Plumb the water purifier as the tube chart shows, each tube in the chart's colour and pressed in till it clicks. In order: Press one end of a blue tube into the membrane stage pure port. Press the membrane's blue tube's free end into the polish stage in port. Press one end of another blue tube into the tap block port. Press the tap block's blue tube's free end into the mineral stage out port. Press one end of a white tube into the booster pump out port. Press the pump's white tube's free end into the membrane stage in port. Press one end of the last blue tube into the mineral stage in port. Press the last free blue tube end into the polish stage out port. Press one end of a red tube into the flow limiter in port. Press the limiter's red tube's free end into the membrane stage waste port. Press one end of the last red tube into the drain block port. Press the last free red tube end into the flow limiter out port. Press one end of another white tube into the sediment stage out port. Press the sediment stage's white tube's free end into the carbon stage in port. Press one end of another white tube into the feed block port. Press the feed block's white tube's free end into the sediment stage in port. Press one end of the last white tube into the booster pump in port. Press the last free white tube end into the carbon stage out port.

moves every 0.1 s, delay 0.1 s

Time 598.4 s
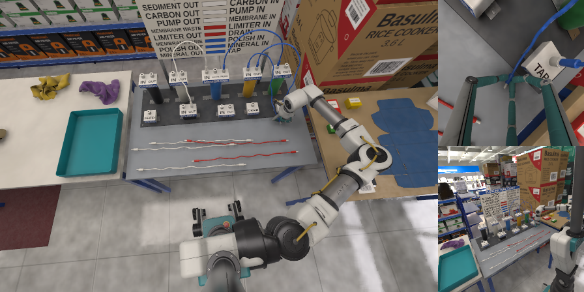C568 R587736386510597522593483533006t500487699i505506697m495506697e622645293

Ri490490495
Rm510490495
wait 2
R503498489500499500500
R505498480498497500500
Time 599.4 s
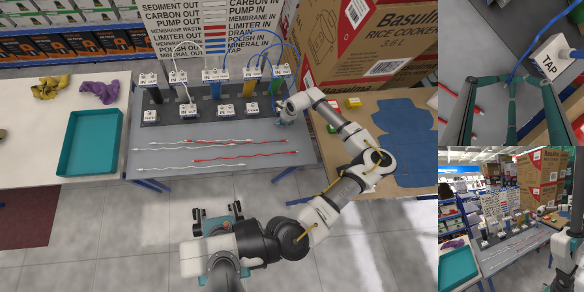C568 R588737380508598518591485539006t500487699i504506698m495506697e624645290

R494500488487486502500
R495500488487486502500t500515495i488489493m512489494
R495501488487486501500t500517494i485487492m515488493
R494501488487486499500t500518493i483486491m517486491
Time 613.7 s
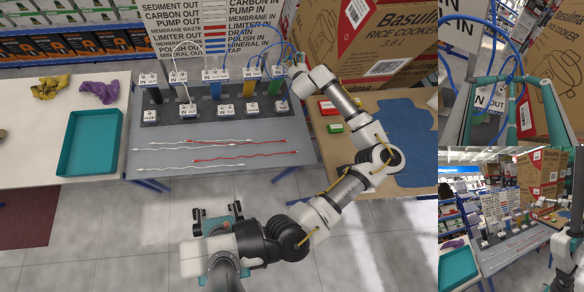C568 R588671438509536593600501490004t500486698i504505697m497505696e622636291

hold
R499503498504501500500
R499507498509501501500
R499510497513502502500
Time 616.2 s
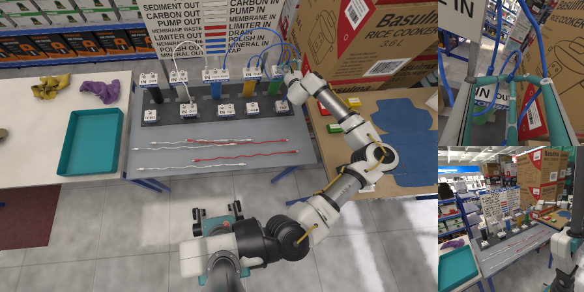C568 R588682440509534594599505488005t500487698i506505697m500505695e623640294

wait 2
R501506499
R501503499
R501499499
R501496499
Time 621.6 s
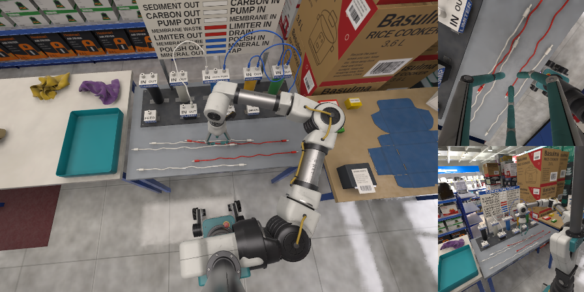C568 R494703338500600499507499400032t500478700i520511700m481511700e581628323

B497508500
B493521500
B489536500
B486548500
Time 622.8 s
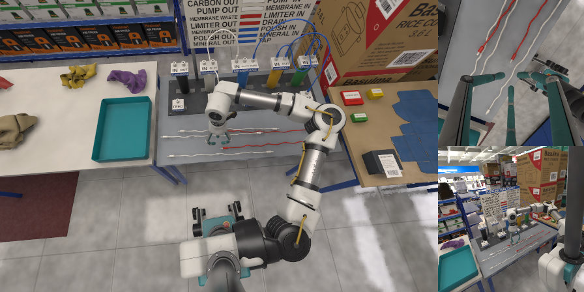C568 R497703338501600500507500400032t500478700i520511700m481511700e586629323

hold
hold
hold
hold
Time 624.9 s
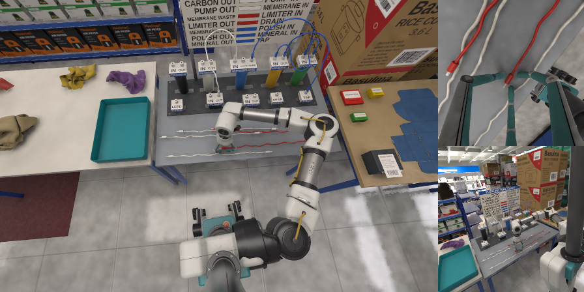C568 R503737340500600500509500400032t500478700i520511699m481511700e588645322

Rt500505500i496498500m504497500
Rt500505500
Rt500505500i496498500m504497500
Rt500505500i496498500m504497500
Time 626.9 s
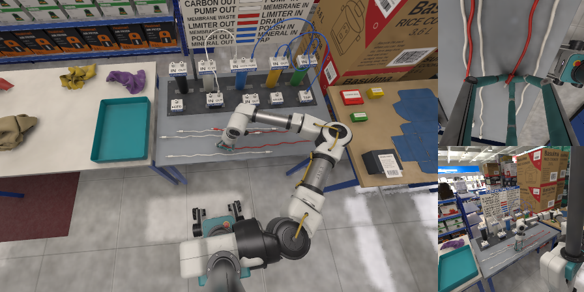C568 R502737343480598506471500404006t500486699i505506697m496506697e599648315

R502502500506509517500e534510472
R503504498507508518500
R503504497508506519500
R504505497508504520500
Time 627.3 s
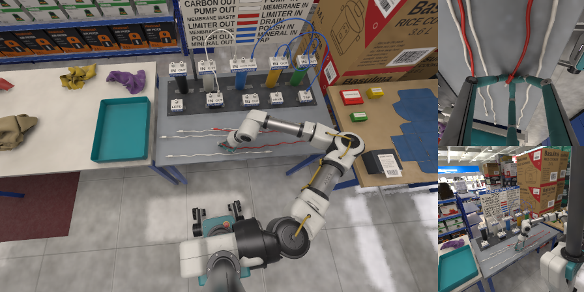C568 R502738345463591516460500408006t500487699i504506696m496506697e610652307

R503505497509502520500
R503505497508501518500
R502504498506500513500
hold
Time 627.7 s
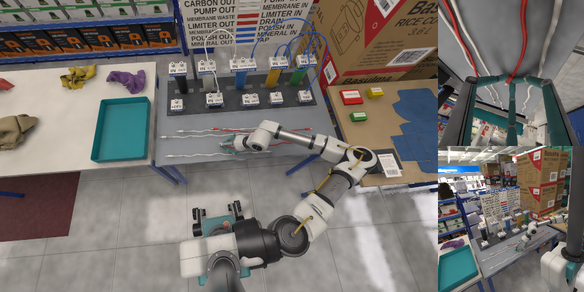C568 R502738345445579526458500409006t500487699i503507696m496507697e620656296

hold
hold
hold
R498488498504498496500t500524490i483484491m520484489
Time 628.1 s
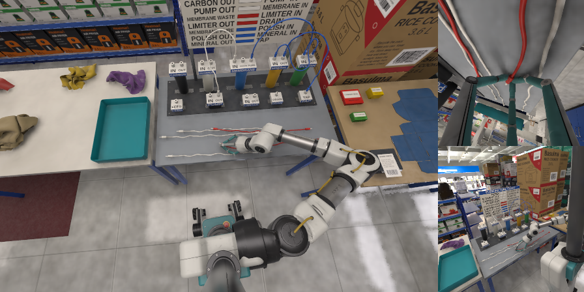C568 R502738345441576527458500409006t500487699i503507696m496507697e622657292

R498475498508496492500t500536483i469476480m534477478
R499464501513493488500t500539481i466474477m537475475
R501462505515492486500i465474476m537474475e496480507
R504468512516491484500
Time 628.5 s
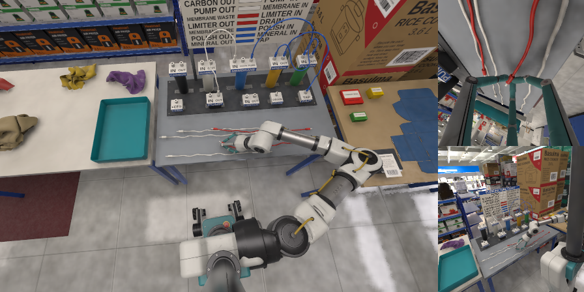C568 R502730345447579531463512408005t500488698i503507696m496507696e622655293

R507476518516491483500i465474476
R510482522516491483500
R511485524516490483500
R512487524515490482500
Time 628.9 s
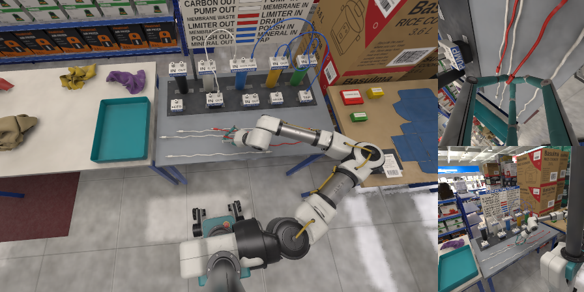C568 R506723352458581541478534409005t500488698i503507696m496507697e620649296

R512487525514491481500
R512488525514491481500
R511487524514491481500e490487510
R511488524513491481500e490486510
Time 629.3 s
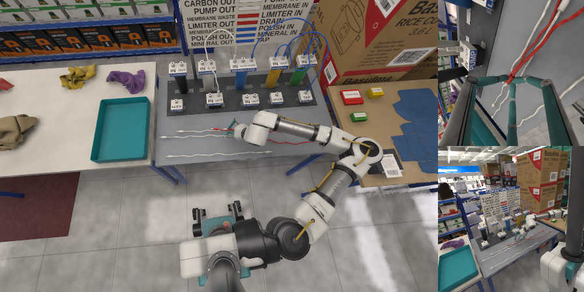C568 R511719361470581550497551414005t500488698i503507696m496507697e617645299

R511487525513491480500
R511488525512491480500
R511488525512491480500
R511488524512491479500
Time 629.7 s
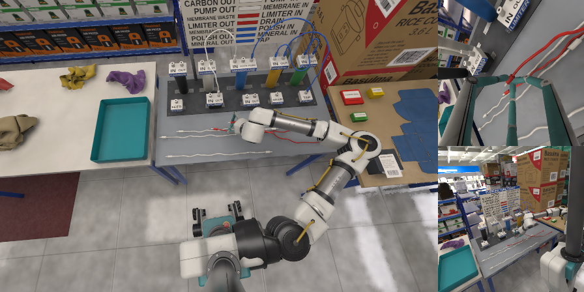C568 R516715370481579559518561423005t500488698i503507696m496507697e613641303

R512488525511491479500
R512488525511492478500
R512488525510492478500e488487509
R511488524510492478500
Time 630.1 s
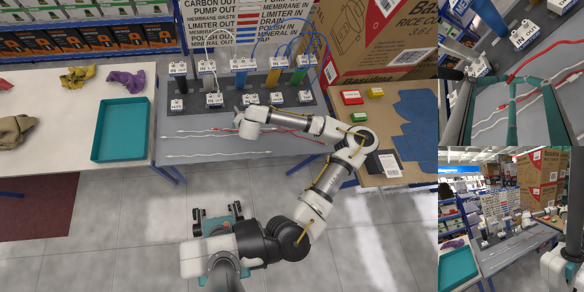C568 R521711379493574567541563434005t500488698i503507696m496507697e609638306

R511488525509492478500i465474476
R511488525509493478500
R511489525508493477500
R511489525508494477500
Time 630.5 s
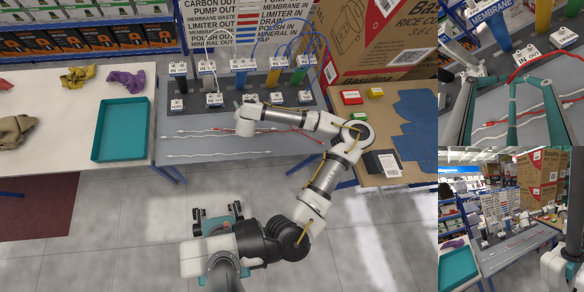C568 R525708389505567574562556445005t500488698i503507696m496507697e605634310

R512489525508494477500e485490509
R512489525507494477500e483490509
R512490526507494477500e485490508
R512493527506495476500
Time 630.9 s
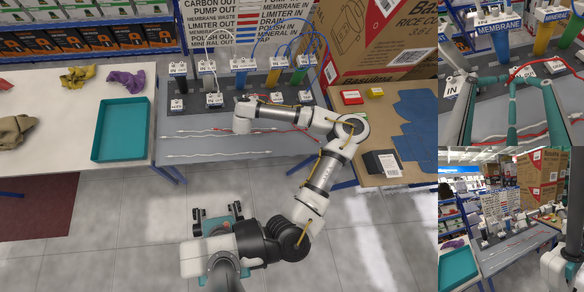C568 R531704397515558580578542454005t500488698i503507696m496507697e599630313

R511498528506495476500
R511504530505495476500
R511509531505496476500
R511512531505497476500
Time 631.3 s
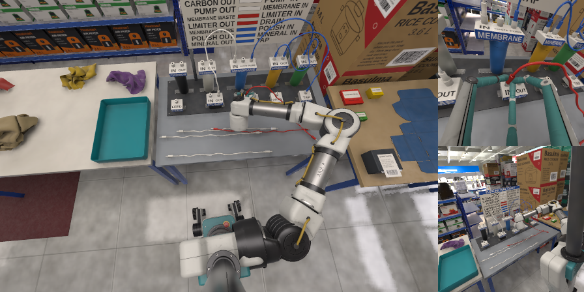C568 R535704408525548584590521461005t500488698i503507696m496507697e593629317

R509515529505497478500
R506517521503498484500
R503518512502499491500e485510509
R501512504501499496500
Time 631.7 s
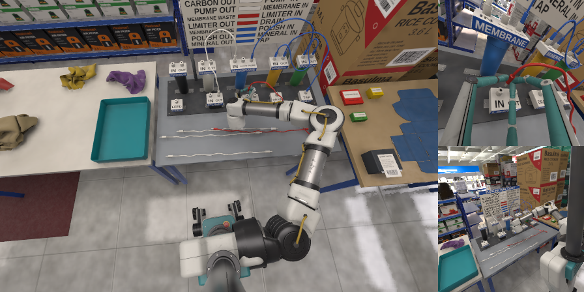C568 R539708417532537587593502465005t500488698i503507696m496507697e585631322

R500507500
hold
hold
hold
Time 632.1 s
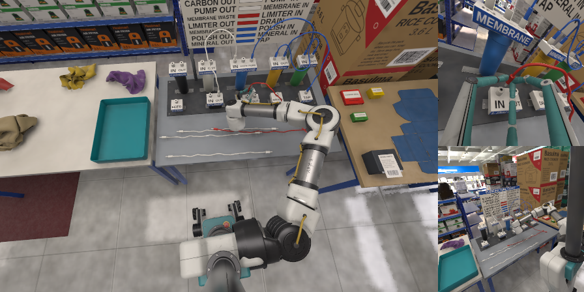C568 R540710418532536587594500465005t500488698i503507696m496507697e583632323

hold
R499505499500500499500
R498510499500500498500
R498514499
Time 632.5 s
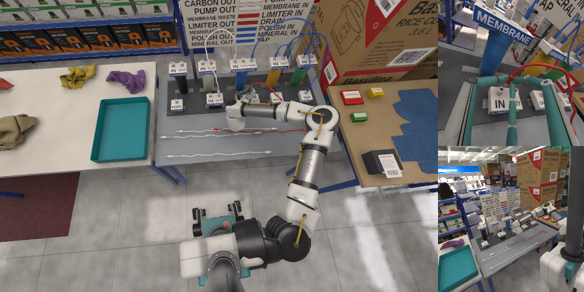C568 R540711418533536587594500465005t500488698i503507696m496507697e582632323

R499513500
R500510501
R500507502
R500505501
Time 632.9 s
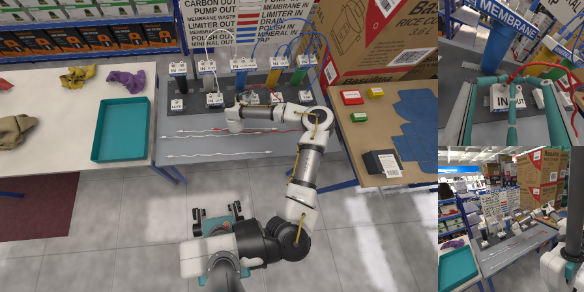C568 R540716418533536587594498465005t500488698i503507696m496507696e581635324

R499505499
R499505498
hold
hold
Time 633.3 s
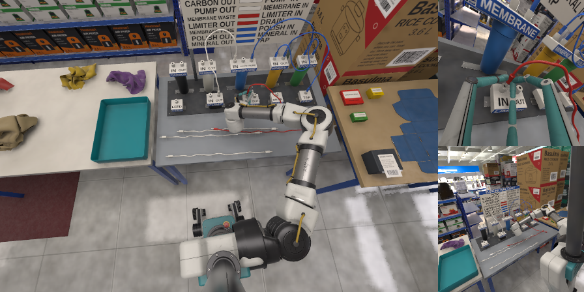C568 R540716419533535588594499465005t500488698i504507696m497507696e580636325

R500499499t500538482
R500494498
R499494497502500502500
R498495497505501504500
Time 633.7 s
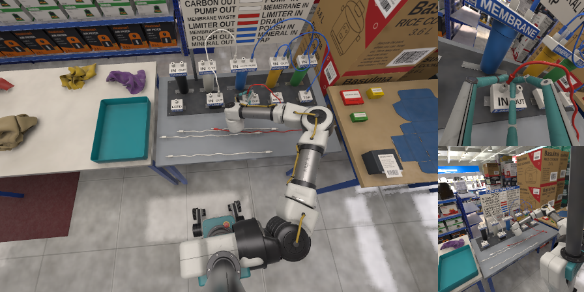C568 R540716419533536587594499465005t500488698i503507696m497507696e581636324

R498498497
R499501498
R500503499501501500500
R500504499
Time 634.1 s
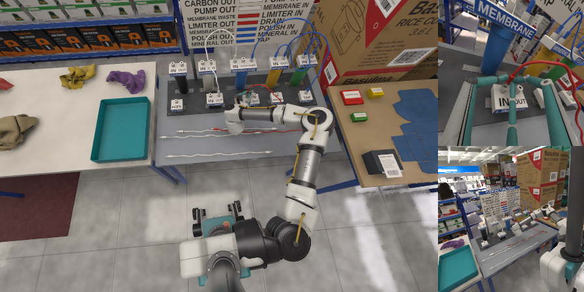C568 R539716418533533589593503464005t500488698i503507696m497507697e581637324

R500504499
R499504499
hold
hold
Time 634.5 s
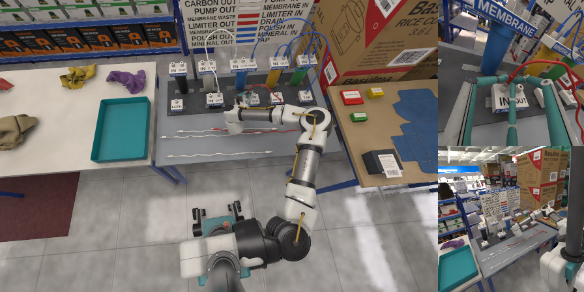C568 R539717418533532589593503464005t500488698i503507696m497507696e581638325

hold
hold
R500506498
R501510498
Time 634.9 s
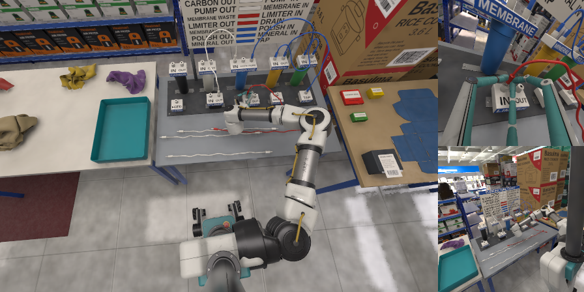C568 R539717418533532589593503464005t500488698i503507696m497507696e580638325

R501514497
R501515498
R501517498
R501519498e496509502
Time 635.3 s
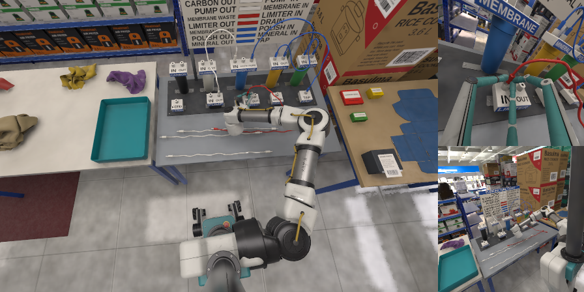C568 R540719419533531589593504464005t500488698i504507696m498507696e580640326

R501515499e496506502
hold
hold
hold
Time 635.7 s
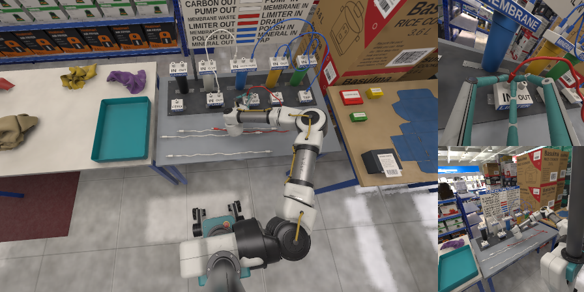C568 R540721420533531589593504464006t500488698i508507696m501507696e579641327

hold
R501506499
R501502499
R501497499
R501494499
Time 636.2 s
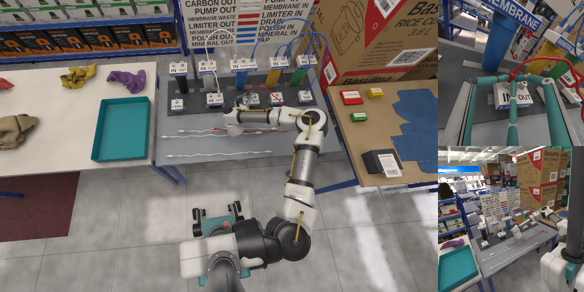C568 R540721419533532589593504464006t500488698i507507696m501507696e579641326

R501494499
hold
hold
hold
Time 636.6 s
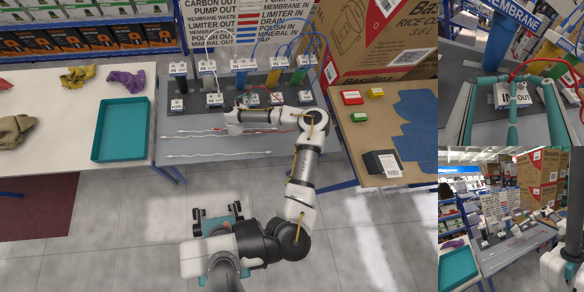C568 R539720418533533588593503464005t500488698i506507696m500507696e580640325

R499498498
hold
hold
hold
Rt500524490i475484487m521484487
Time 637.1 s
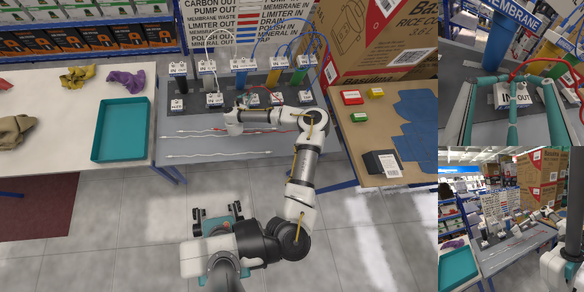C568 R539720417533533588593503464006t500488698i506507696m500507696e579640325

Rt500504499i495497499m504497499
Rt500499500i501500500m499500500
Rt500499500i502500500m498501500
Rt500499499i503500499m498501499
Rt500499500i503500500m498501500
Rt500493500i509503501m490504501
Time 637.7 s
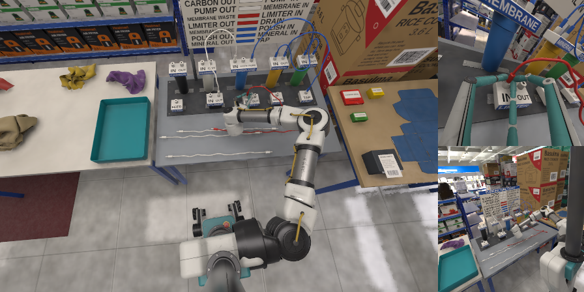C568 R539720417533533588593503464011t500485699i509509697m497509697e579640325

Rt500491501i511504503m487503502
Rt500494500i510503502m486502502
Rt500499501i503500502m487500503
R498498494m486500503
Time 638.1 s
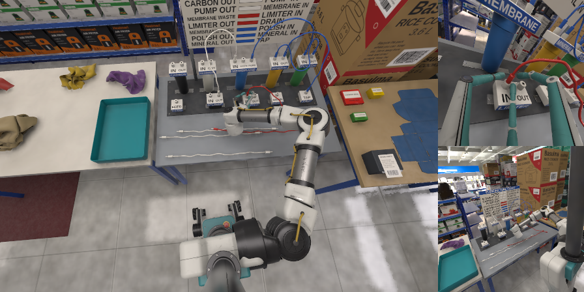C568 R539720418533532589593503464028t500477699i519512699m490512697e579639325

R493493482m485500502
R488487469498499500500m485500502
R485480460493498497500m489500502
R485474459488496495500m500500501
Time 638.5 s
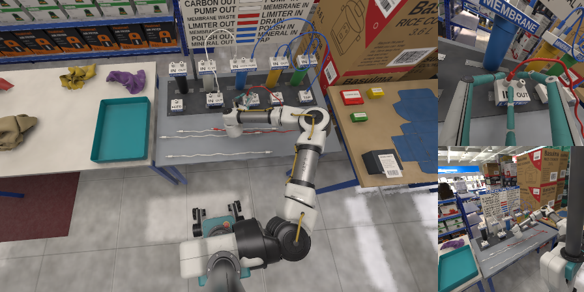C568 R537718413533533588593503464034t500478700i519511700m476511700e580638324

R486473464483495493500m506500499
R489474470480494492500m507500499
R490475474479492491500m505500499
R491476475478491492500e513469487
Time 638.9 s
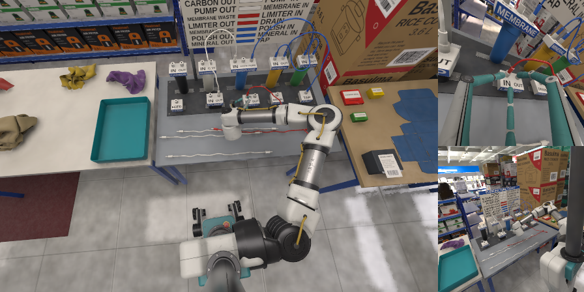C568 R533711401531545584595491470033t500478700i519511700m478511700e583629322

R493477475478490492500
R497480475478490493500
R502483474479489493500
R507486473479488494500
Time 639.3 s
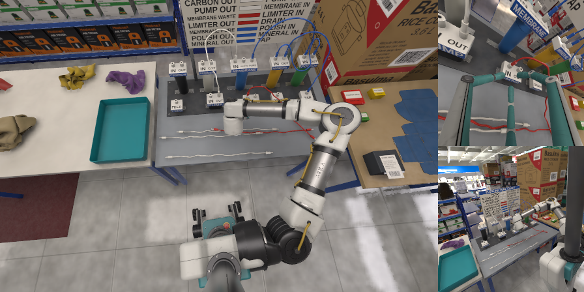C568 R531704391527562573596476484032t500478700i519511700m480511700e588618315

R512490473479487495500
R516493474479487496500
R519495473480486496500
R521496473480486496500e532502478
